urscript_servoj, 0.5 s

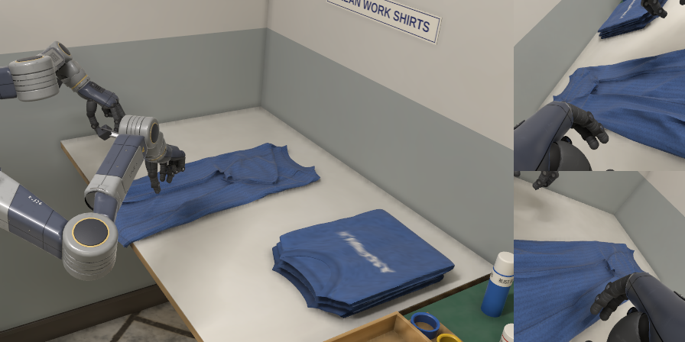R joints 47 76 -74 95 72 -64 6, 552 -123 948, 8 6 -99, 77 63 10, 32, tips 15 23 124, 24 70 125, 6 70 125, -10 40 66, -22 39 60. L joints -32 101 98 95 -58 -89 -102, 546 212 947, 9 -6 -99, -80 59 -11, 32, tips 15 -23 124, 24 -70 126, 6 -70 125, -10 -40 66, -21 -39 60. Torso joints 510. Base. Camera -7 -1306 1692, 51 72 -47, 83 -55 7
servoj([0.8135, 1.3232, -1.2886, 1.6665, 1.2603, -1.1189, 0.1068]) # right
rq_move(171) # right
set_thumb([0.015, 0.023, 0.124]) # right
set_index([0.024, 0.070, 0.125]) # right
set_middle([0.006, 0.070, 0.125]) # right
set_ring([-0.010, 0.040, 0.066]) # right
set_little([-0.022, 0.039, 0.060]) # right
servoj([-0.5637, 1.7707, 1.7111, 1.6600, -1.0116, -1.5467, -1.7787]) # left
rq_move(171) # left
set_thumb([0.015, -0.023, 0.124]) # left
set_index([0.024, -0.070, 0.126]) # left
set_middle([0.006, -0.070, 0.125]) # left
set_ring([-0.010, -0.040, 0.066]) # left
set_little([-0.021, -0.039, 0.060]) # left
set_torso([0.510])
set_base([0.000, 0.000, 0.0000])

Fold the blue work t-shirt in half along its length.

servoj([0.9475, 1.2329, -1.3315, 1.8963, 1.1002, -1.0959, 0.2653]) # right
rq_move(154) # right
set_thumb([0.015, 0.020, 0.124]) # right
set_index([0.024, 0.073, 0.125]) # right
set_middle([0.006, 0.073, 0.125]) # right
set_ring([-0.010, 0.040, 0.065]) # right
set_little([-0.021, 0.039, 0.060]) # right
servoj([-0.6653, 1.7776, 1.7419, 1.8858, -0.9098, -1.5607, -1.8738]) # left
rq_move(155) # left
set_thumb([0.015, -0.020, 0.124]) # left
set_index([0.024, -0.073, 0.125]) # left
set_middle([0.006, -0.073, 0.125]) # left
set_ring([-0.010, -0.040, 0.065]) # left
set_little([-0.022, -0.040, 0.059]) # left
